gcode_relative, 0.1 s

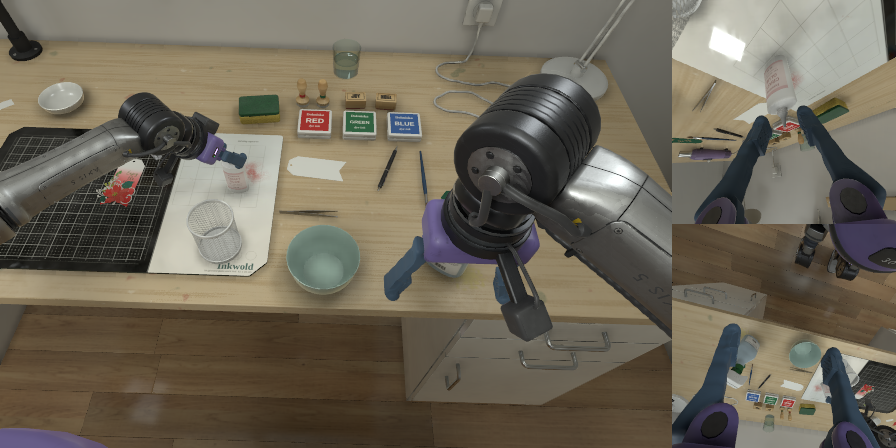R 358 -265 329, 0 0 -100, 0 100 0, 100. L 722 63 115, 48 -30 -82, 52 85 0, 34. Camera 158 -144 740, 55 0 -83, 3 -100 2

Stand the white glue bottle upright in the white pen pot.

T2 G91 G1 X1.0 Y-1.2 Z-2.8
